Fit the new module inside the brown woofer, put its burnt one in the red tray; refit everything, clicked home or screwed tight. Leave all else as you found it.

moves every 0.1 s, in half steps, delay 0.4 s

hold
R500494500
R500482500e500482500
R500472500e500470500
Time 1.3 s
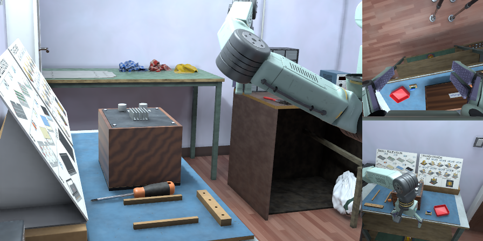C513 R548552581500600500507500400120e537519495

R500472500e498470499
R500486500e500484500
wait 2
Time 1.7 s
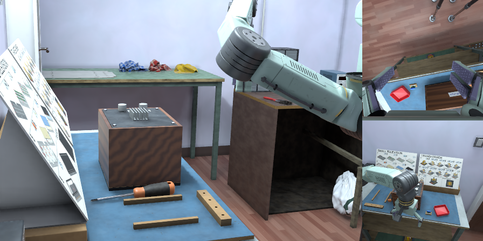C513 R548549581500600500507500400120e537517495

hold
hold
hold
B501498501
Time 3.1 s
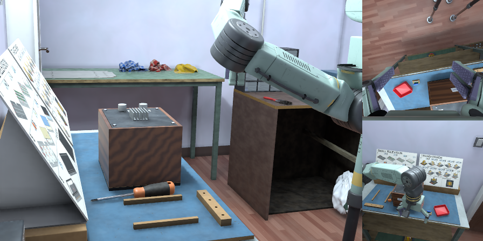C513 R542546587500600500510500401120e534513502

B515457517
B515458517
B514458516
B513459516
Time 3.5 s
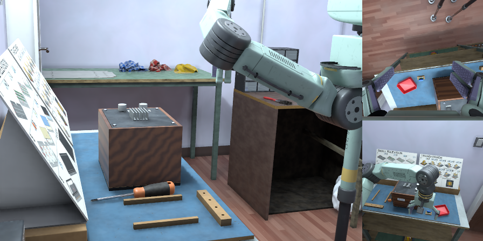C513 R532547597500600500514500401120e528513511

B513462515
B512465514
B511467512
B510471511
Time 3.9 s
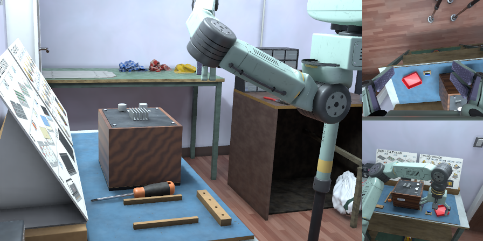C513 R520546607500600500519500402120e520513521

B508477509
B506481508
B504487505
B502492503
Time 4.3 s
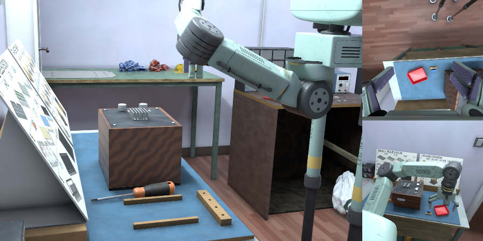C513 R510546616500600500523500403120e514513530

hold
hold
R494488481500486500460
R486478461500468500460
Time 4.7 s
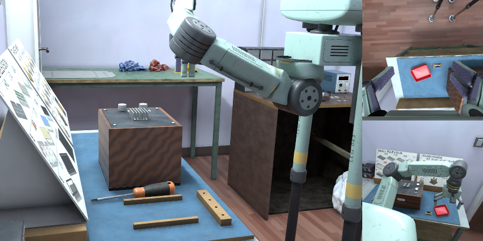C513 R504547621500600500526500403120e510513535

R474478433500450500460
R466482408500438500460
R462488395500430500460
R462492395500428500460
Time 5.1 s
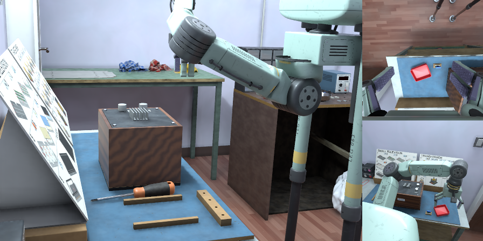C513 R504546619500600500529500404119e510513534

R462494395498428499460
R462494395498428499462
R462496395498428499500
R461498392499428502500
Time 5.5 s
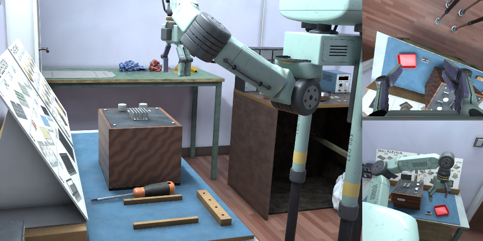C513 R497542602500600501567501425087e519510519

R460500394499430502500
R464500400498432499500
R470498419498444499500
R478500442497462501500
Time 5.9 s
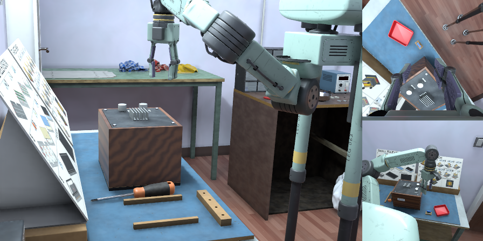C513 R488541580501600501595500470051e531509506

R489500469499480502500
hold
hold
hold
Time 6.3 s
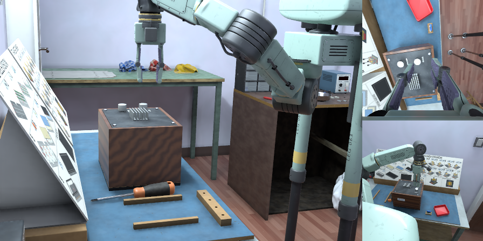C513 R480540559501600501598499518040e541508499

hold
hold
R499500502
hold
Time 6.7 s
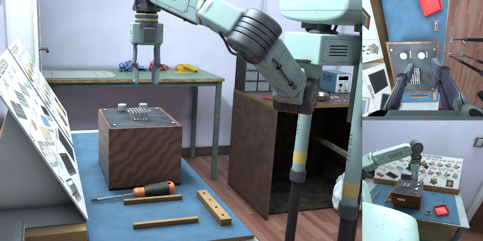C513 R479540555500600500596500527040e543507498

R499500502
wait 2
R498518504500498500497
R494536508500496500497
R493546510500496500500
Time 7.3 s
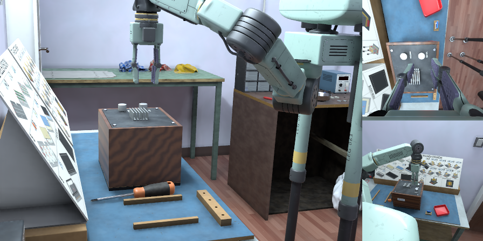C513 R479540555500600500596500527040e543507498

R494550508
R497552505500498500500
R500552500
R501544498
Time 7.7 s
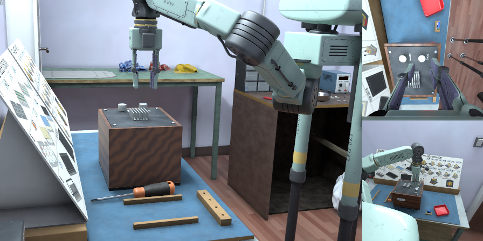C513 R478547557500600500596500529037e541509497

R500532500
R500518500
hold
R500500500
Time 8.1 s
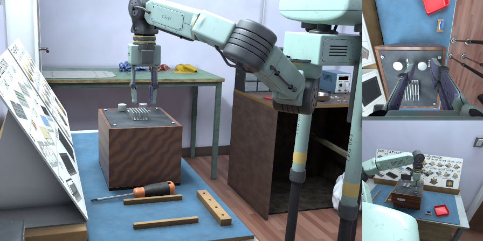C513 R477557557500600500595500530037e541514495

hold
R500500500500500500463
R500500500
hold
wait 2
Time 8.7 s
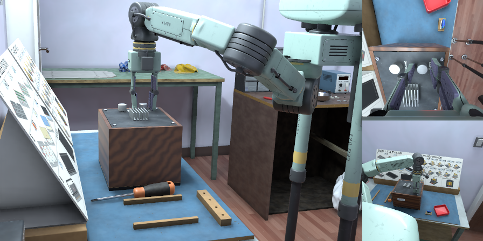C513 R477560557500600500595500530037e541515495

hold
hold
hold
hold
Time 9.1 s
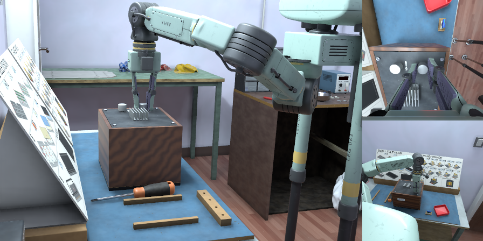C513 R477560557500600500595500530023e541515495

hold
R502488501
R502476501
R504460500
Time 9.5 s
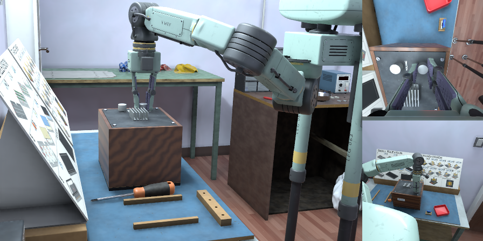C513 R477560557499600500595501530022e541515495

R509464496
R523480485
R539498477e540496480
R539520477
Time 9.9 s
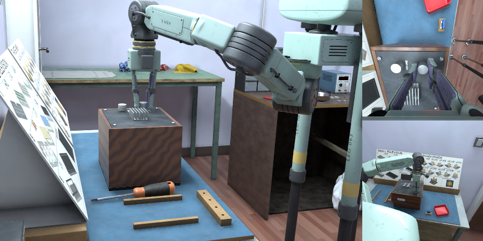C513 R477558557500600500595500530022e541514495

R530534482
R514538489
R505530496
R500518500
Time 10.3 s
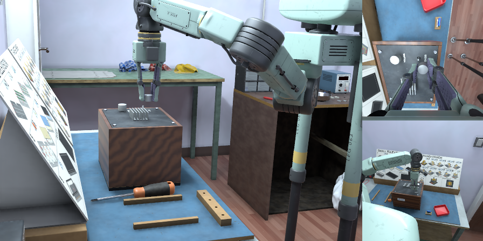C513 R482553555500600500595500530022e546512493

hold
hold
hold
R500500500500500500516
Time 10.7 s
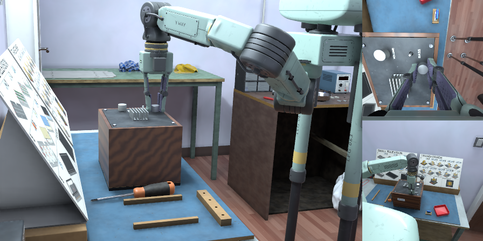C513 R486560552500600500595500530022e549515490

hold
hold
hold
hold
hold
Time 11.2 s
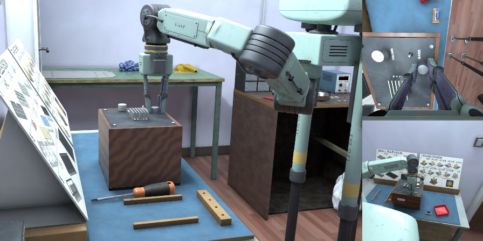C513 R486561552500600500595500530023e549515490

hold
hold
R500478500
R496458500500500500503
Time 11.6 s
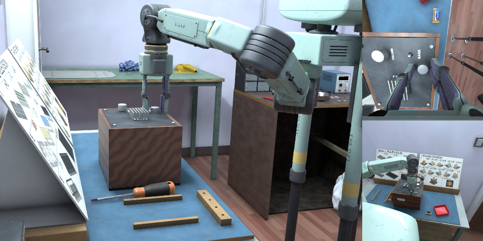C513 R486561552500600500595500530038e549515490

R479454501
R457464500
R425480502
R407492501
R413500502
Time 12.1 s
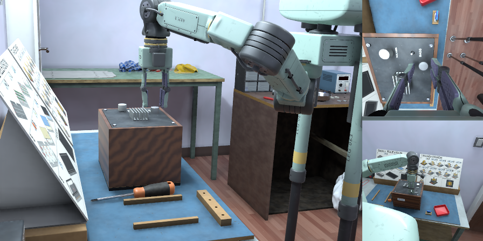C513 R485555552500600500595500530040e549514491

R438502502
R466502500
hold
hold
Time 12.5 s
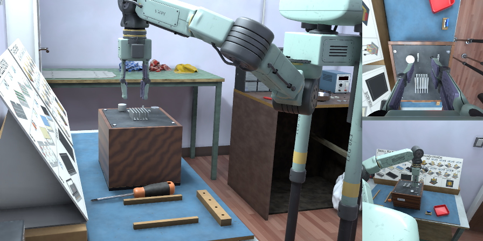C513 R469551553501600500595499530041e539512498

hold
hold
hold
R500518500500500500497
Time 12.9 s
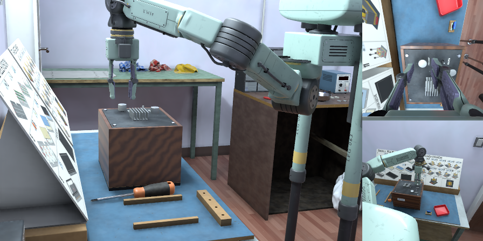C513 R463552553500600500595500530041e534513502

R500536500
R500542500
R500532500
R500518500
hold
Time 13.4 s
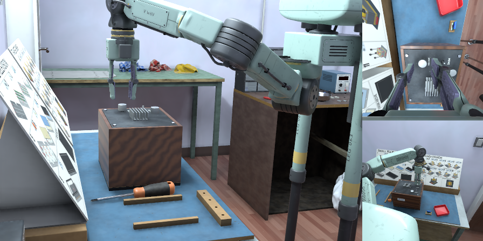C513 R463553553500600500595500530041e534513501

hold
hold
R500500500500500500462
hold
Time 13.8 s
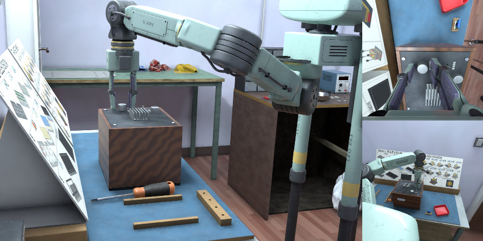C513 R463560553500600500595500530038e534516500

hold
hold
hold
hold
hold
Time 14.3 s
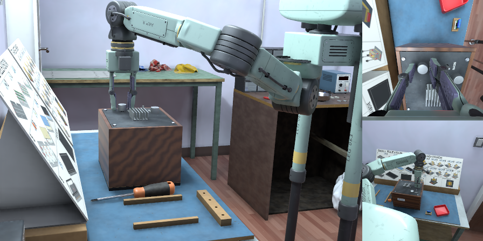C513 R463560553500600500595500530031e534516500

hold
hold
hold
R502488501
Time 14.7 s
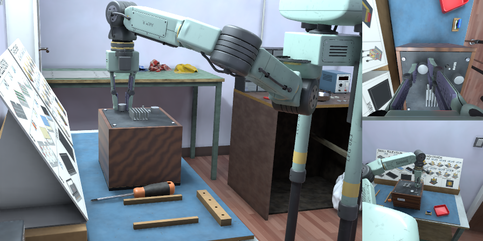C513 R463560553500600500595500530022e534516500

R500476500
R501460498
R497462492
R489480474
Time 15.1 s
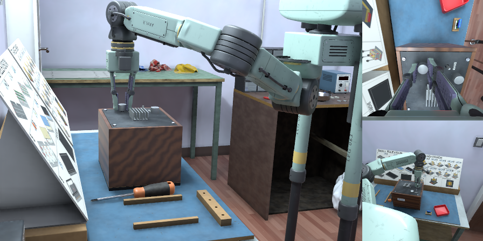C513 R463560553500600500595500530022e534516499

R481500459
R482520457
R485536468
R492538485
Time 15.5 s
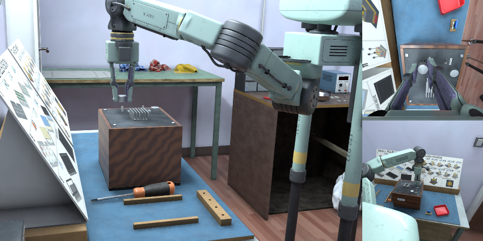C513 R462553552500600500595500530022e534513501

R498530495
R500516500
hold
hold
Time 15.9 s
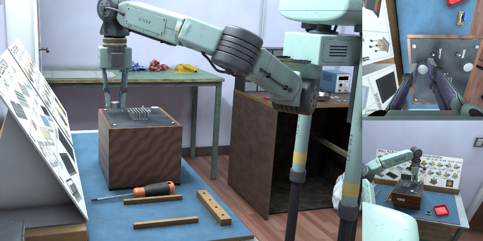C513 R459558544500600500595500530022e534516499

R500500500
hold
hold
hold
R501500498
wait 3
R500500500500500500516
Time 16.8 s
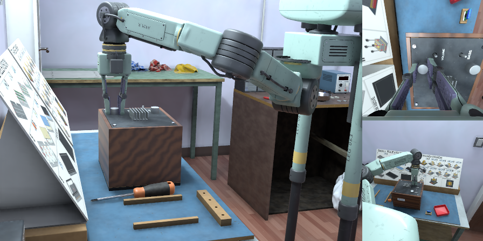C513 R459561544500600500595500530022e534518498

hold
hold
hold
hold
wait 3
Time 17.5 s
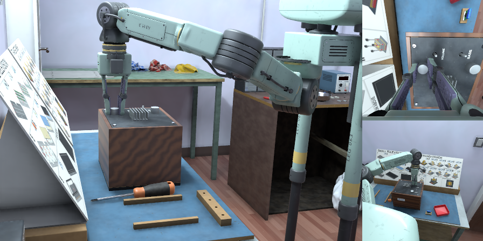C513 R459561543500600500595500530023e534518498

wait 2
R500480500500500500510
R502460496500502500500
R511460483500514500500
R525474465500526500500
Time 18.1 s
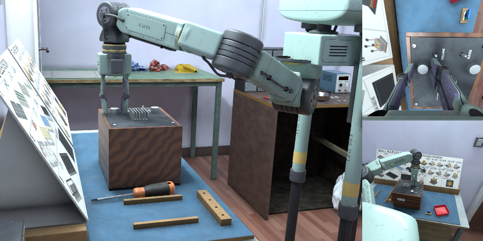C513 R459561543500600500595500530038e534518498

R542490441500540500500
R557496421500552500500
R564500411500556500500
R566500411501558498500e581510456
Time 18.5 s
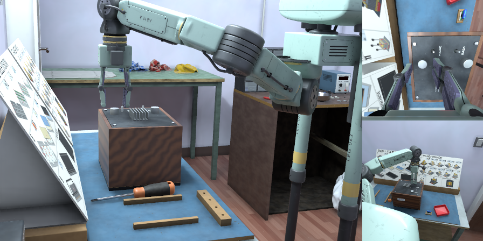C513 R460555542500600500597500526048e535516498

R566500411501558498500e588498465
R566500411498558499500e583504471
R557504419498554499500e576500479
R550512429501548498500e566500485
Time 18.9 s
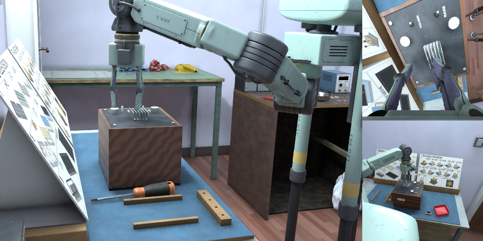C513 R472553524499600500599501486048e553520486

R539536446501546498500e551518484
R528568463498548499500e543522486
R517594475498554499500e532534485
R510602485500556500500e520552483
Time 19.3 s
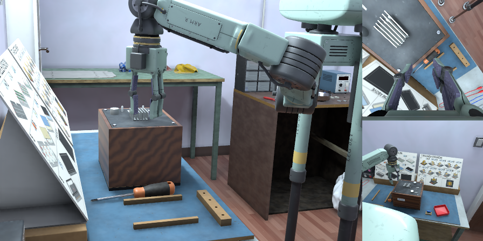C513 R485554506499600500585501447048e570520481

R506604492501556498500
R502590496500548500500
R501568498500532500500
R500542500500516500500
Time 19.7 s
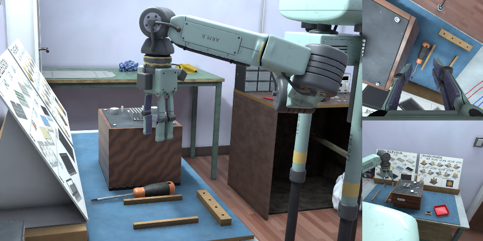C513 R490569498500600500560500420048e577528477

R502522501
hold
hold
hold
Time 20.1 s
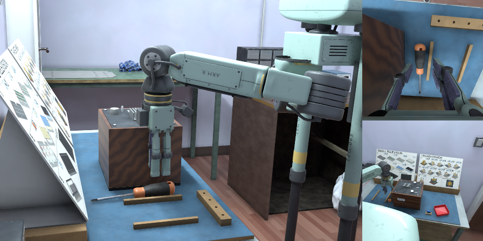C513 R491585497500600500535500406048e578536475

R496514507499498502500
R493526514499496502500
R494526511
R498518504500498500500
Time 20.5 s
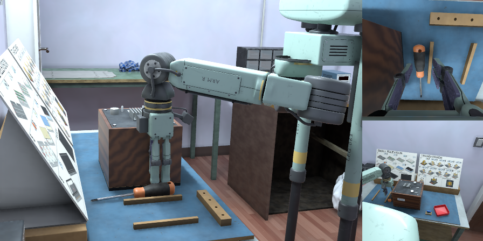C513 R491588497500600500532500405048e578538475

R500524500
R500534500
R500526500
hold
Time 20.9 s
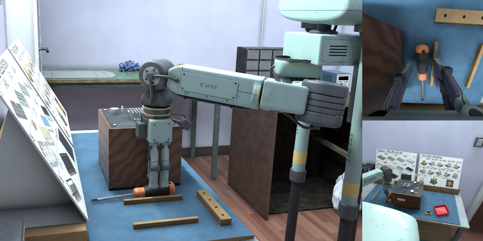C513 R490593499500600500534500406048e577540475

hold
hold
hold
R500500500500500500460
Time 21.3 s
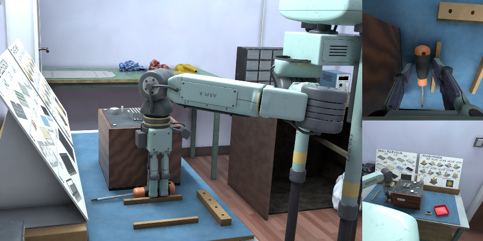C513 R490598499500600500534500406048e577542475

R500500500500500500460
R500500500500500500460
R500500500500500500460
R500500500500500500463
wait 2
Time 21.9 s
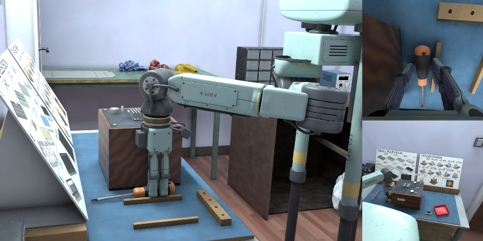C513 R490598499500600500534500406041e577542475

hold
hold
hold
hold
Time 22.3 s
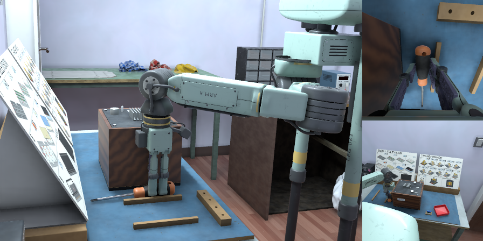C513 R490598499500600500534500406032e577542475

hold
R501482498
R502464492
R510464472
R518476448
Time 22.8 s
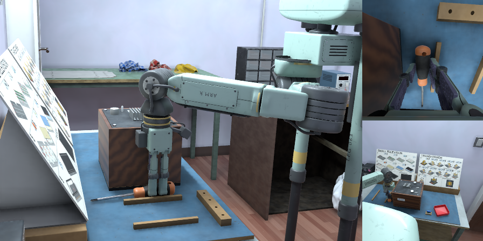C513 R490598499500600500534500406032e577542475

R521488432
R523498429
R520516440
R515528454
